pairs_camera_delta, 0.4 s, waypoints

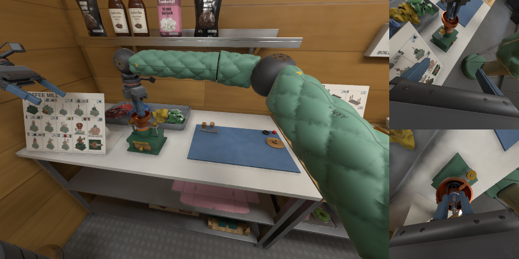R -253 -82 604, 0 82 58, 77 37 -52, 26. L -522 -119 468, 69 57 45, 21 43 -88, 110. Camera 487, 1 -82 -58

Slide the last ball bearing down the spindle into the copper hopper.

R: position x=+0 y=+9 z=+5 grip=-10 | L: position x=+0 y=+0 z=+0
